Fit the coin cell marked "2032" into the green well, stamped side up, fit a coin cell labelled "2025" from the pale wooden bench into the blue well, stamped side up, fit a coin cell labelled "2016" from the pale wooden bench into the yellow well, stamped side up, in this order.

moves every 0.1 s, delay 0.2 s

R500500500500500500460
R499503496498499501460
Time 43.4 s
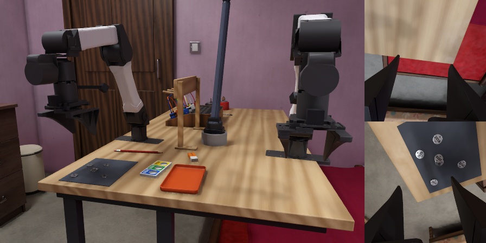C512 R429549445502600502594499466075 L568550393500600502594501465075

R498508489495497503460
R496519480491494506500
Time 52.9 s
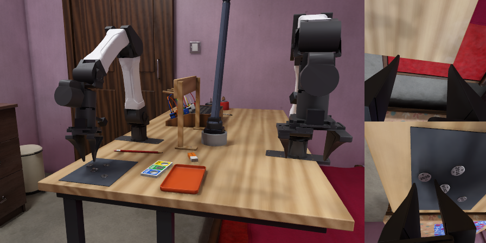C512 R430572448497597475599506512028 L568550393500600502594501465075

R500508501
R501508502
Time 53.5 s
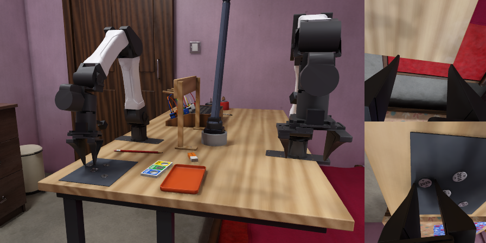C512 R430574448497597475599506512028 L568550393500600502594501465075

R501506502500500499496
hold
R500506502501500500495
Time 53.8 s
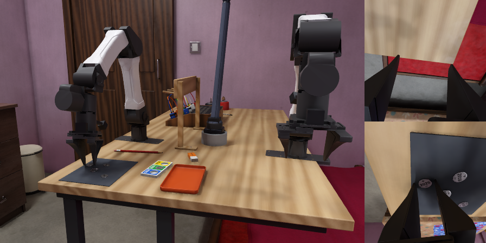C512 R430574448497597475599506512028 L568550393500600502594501465075

hold
R499506502501500500496
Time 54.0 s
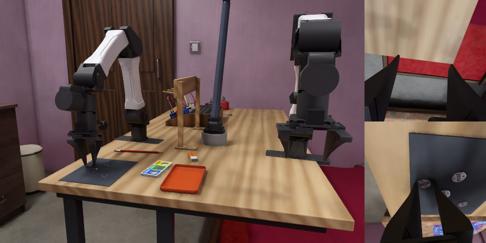C512 R430574448498597475599506512021 L568550393500600502594501465075

hold
R499506502501500500496
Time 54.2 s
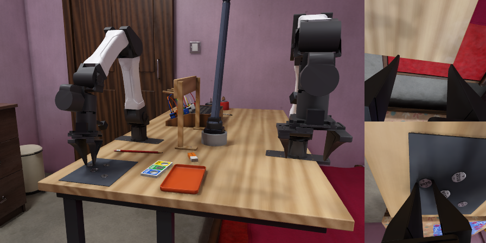C512 R430574448498597475599506512019 L568550393500600502594501465075

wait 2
R505494499500500500500
R513484495499499501500
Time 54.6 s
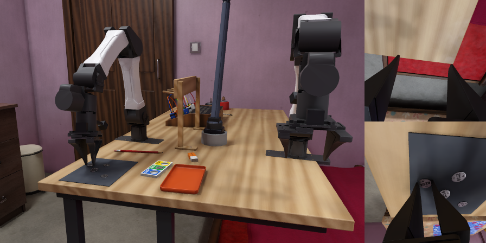C512 R430574448498597475599506512019 L568550393500600502594501465075

R526480490502497501500
R540482483505495502500
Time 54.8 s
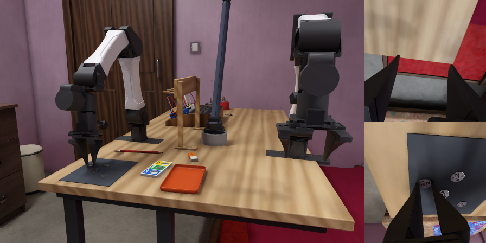C512 R433573448498597476599505512019 L568550393500600502594501465075

R550486480506493502500
R556492480507493502500
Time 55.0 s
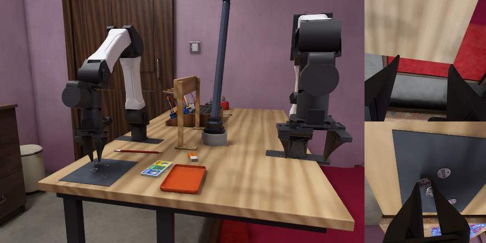C512 R440569445498598479599505516019 L568550393500600502594501465075

R558497482508492502500
R559500482508492502500
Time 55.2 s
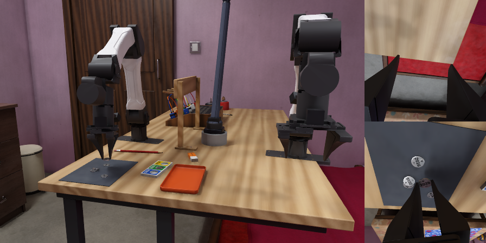C512 R450567441499598482598505521019 L568550393500600502594501465075

R556501483508493502500
R551501484507494501500
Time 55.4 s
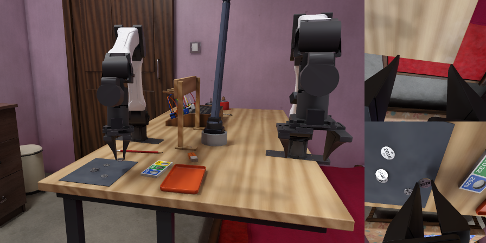C512 R462567437499599487596505527019 L568550393500600502594501465075

R542503487506494501500
R533506490505495502500
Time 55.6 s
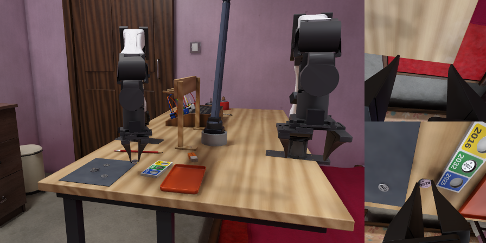C512 R472567433499600491595504531019 L568550393500600502594501465075

R522507494504497502500
R513508496
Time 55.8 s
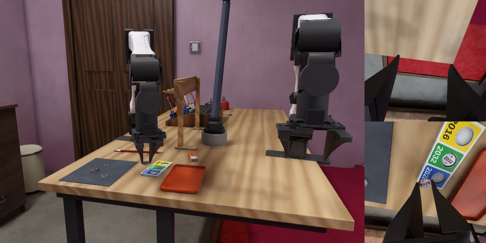C512 R478567431499600494594503535019 L568550393500600502594501465075

R506509499502499501500
R502511499
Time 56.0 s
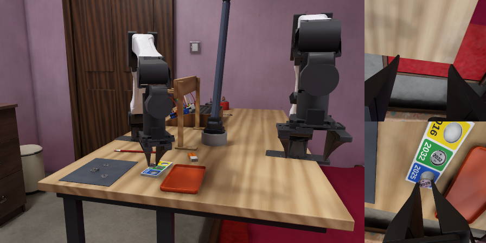C512 R481568430498600496593503536019 L568550393500600502594501465075

R501509499
hold
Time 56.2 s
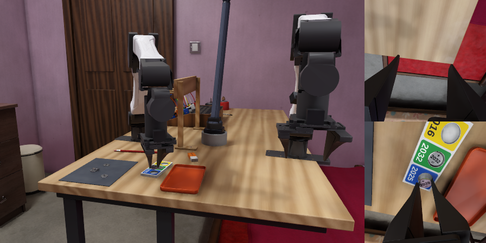C512 R481570430498600497593503536019 L568550393500600502594501465075

hold
hold
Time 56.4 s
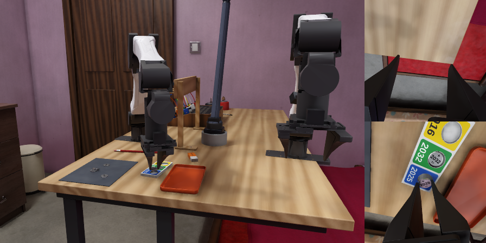C512 R482570430498600497593503536019 L568550393500600502594501465075

R500506501
R500508501
R500509501501499501500
R500510501501498501500
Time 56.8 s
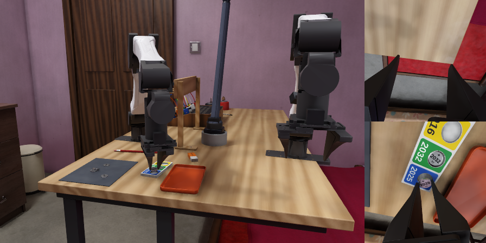C512 R482571430498600496593503536019 L568550393500600502594501465075

R501509502502498500500
R501509502
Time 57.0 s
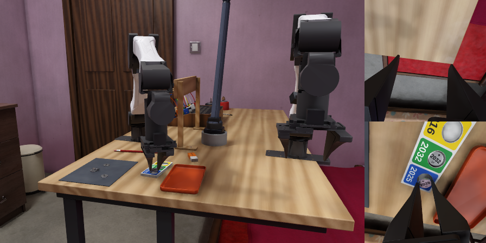C512 R482572429498600496593503537019 L568550393500600502594501465075

R501508502
R501507502
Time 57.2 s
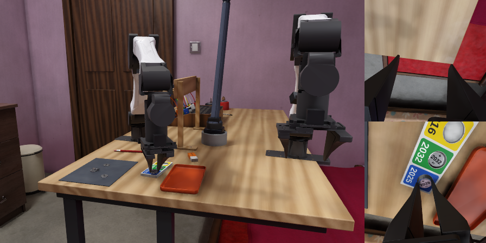C512 R482572430499600497593503537019 L568550393500600502594501465075

hold
R501507502
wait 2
R501507502501499500510
hold
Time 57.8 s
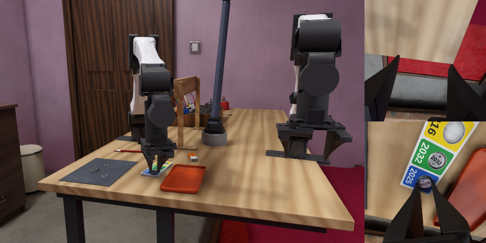C512 R482572430498600497593503537019 L568550393500600502594501465075

R500502501501500500500
R499494498499502499500
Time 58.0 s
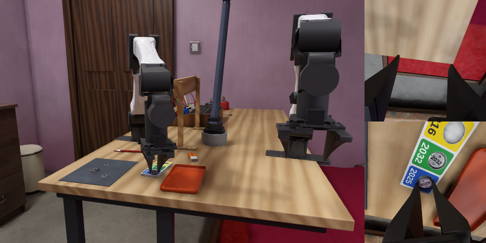C512 R482572430499600497593503538029 L568550393500600502594501465075

R495488498498502499500
R489484498497502499492
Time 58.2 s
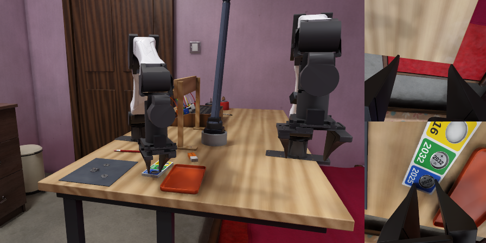C512 R481572430498600497593503537029 L568550393500600502594501465075

R475481496495502498500
R456480493492503498506
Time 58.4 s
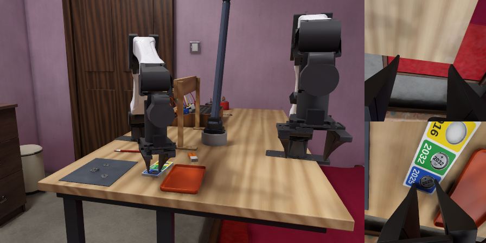C512 R480571430498600497593503536022 L568550393500600502594501465075

R444485493491504498500
R443492494492505498500
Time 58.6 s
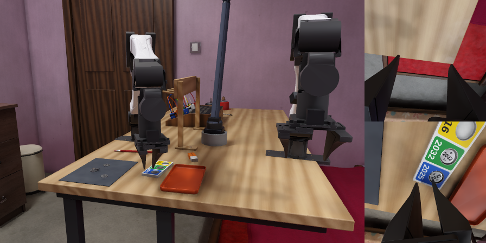C512 R472568428499600492594504534027 L568550393500600502594501465075

R449498496494504499500
R458501497496503499500
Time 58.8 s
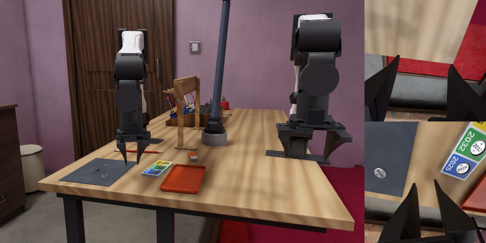C512 R460566427499599486595505530028 L568550393500600502594501465075

R470502498497502499500
R482503499497501499500
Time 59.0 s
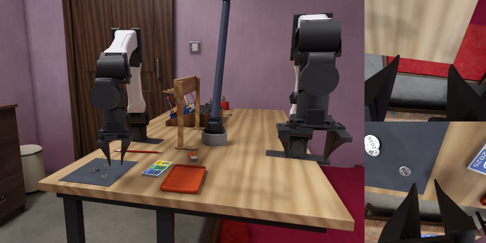C512 R451567427499599484596505528028 L568550393500600502594501465075

R490508500
R497513502500500499500
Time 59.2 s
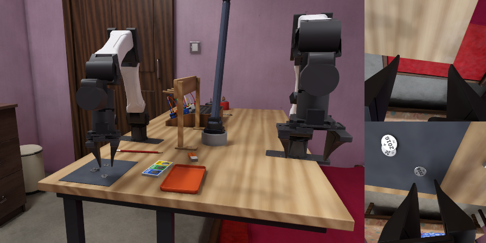C512 R448568426499599483596506527028 L568550393500600502594501465075

R500512502501500499500
hold
